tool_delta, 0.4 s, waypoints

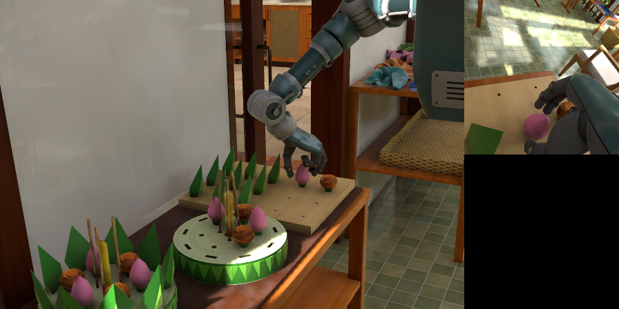R 154 529 1335, -4 99 16, 96 0 26, 44, tips 15 18 124, 24 76 125, 7 77 125, -10 40 66, -21 39 59. Base. Camera 601, -1 34 94, 100 4 0

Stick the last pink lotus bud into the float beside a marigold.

R499501506500500500501t500500500i500500500m500500500r500500500l500500500 B500500500
